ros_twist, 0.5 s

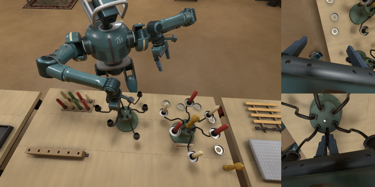R 489 -38 187, -1 -1 -100, 95 -32 0, 8. L 328 287 311, 30 30 -91, 72 -69 1, 110. Base. Camera 851 -12 846, -54 16 -83, 27 96 1

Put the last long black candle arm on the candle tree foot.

right_twist: {linear: {x: 0.001, y: 0.001, z: -0.021}, angular: {x: -0.01, y: 0.01, z: 0.00}}
right_gripper: {position: 0.000}
left_twist: {linear: {x: 0.000, y: 0.000, z: 0.000}, angular: {x: 0.00, y: 0.00, z: 0.00}}
left_gripper: {position: 0.110}
cmd_vel: {linear: {x: 0.000, y: 0.000}, angular: {z: 0.000}}
